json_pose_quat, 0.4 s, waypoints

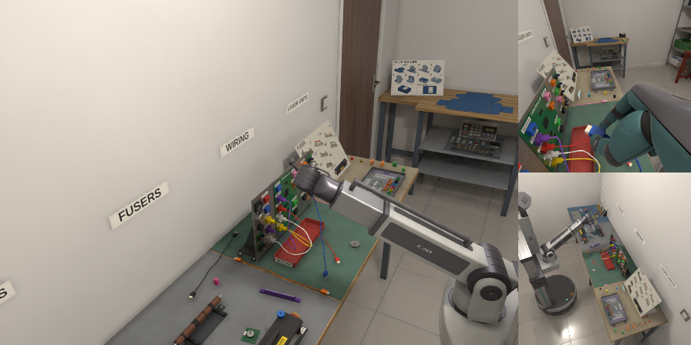R 629 -138 1222, 51 -39 -76, -61 -80 0, 0, tips 19 37 122, 16 63 122, 7 32 70, -8 29 64, -17 31 57. Base. Camera 315 1066 1964, 34 -81 -47, -94 -35 -6
{"arm": {"position": [0.629, -0.138, 1.222], "rotation": [0.109, 0.890, -0.301, 0.325], "gripper": 0.000, "thumb": [0.019, 0.037, 0.122], "index": [0.016, 0.063, 0.122], "middle": [0.007, 0.032, 0.070], "ring": [-0.008, 0.029, 0.064], "little": [-0.017, 0.031, 0.057]}, "base": [0.000, 0.000, 0.000]}

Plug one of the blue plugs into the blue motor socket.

{"arm": {"position": [0.672, -0.186, 1.188], "rotation": [0.104, 0.895, -0.285, 0.327], "thumb": [0.019, 0.050, 0.116], "index": [0.018, 0.048, 0.118], "ring": [-0.009, 0.029, 0.063], "little": [-0.017, 0.030, 0.058]}}
